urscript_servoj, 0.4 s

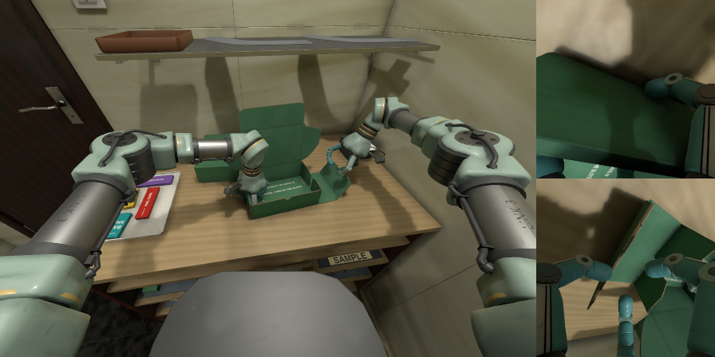R joints 93 29 -106 39 -85 105 47, 627 -259 73, -11 40 -91, -25 87 42, 43, tips 0 -25 130, 27 16 133, -28 16 133. L joints 90 16 -102 84 -121 97 112, 536 59 3, 3 6 -100, 31 95 7, 48, tips 0 32 135, 27 -16 132, -27 -16 132. Torso joints 257. Base. Head 0 43. Camera 103 -1 518, 73 0 -68, 0 -100 0
servoj([1.6316, 0.5013, -1.8571, 0.6737, -1.4818, 1.8285, 0.8284]) # right
rq_move(178) # right
set_thumb([0.000, -0.025, 0.130]) # right
set_index([0.027, 0.016, 0.133]) # right
set_middle([-0.028, 0.016, 0.133]) # right
servoj([1.5727, 0.2740, -1.7822, 1.4691, -2.1113, 1.6878, 1.9464]) # left
rq_move(169) # left
set_thumb([0.000, 0.032, 0.135]) # left
set_index([0.027, -0.016, 0.132]) # left
set_middle([-0.027, -0.016, 0.132]) # left
set_torso([0.257])
set_base([0.000, 0.000, 0.0000])
set_head([0.0012, 0.7511])

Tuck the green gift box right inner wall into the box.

servoj([1.6135, 0.4800, -1.8677, 0.6177, -1.4839, 1.8434, 0.7823]) # right
rq_move(169) # right
set_thumb([0.000, -0.033, 0.135]) # right
set_index([0.028, 0.016, 0.132]) # right
servoj([1.5480, 0.2586, -1.8023, 1.4538, -2.1328, 1.6723, 1.9581]) # left
rq_move(139) # left
set_thumb([0.000, 0.031, 0.134]) # left
set_index([0.037, -0.029, 0.141]) # left
set_middle([-0.037, -0.020, 0.138]) # left
set_base([0.000, 0.000, 0.0002])
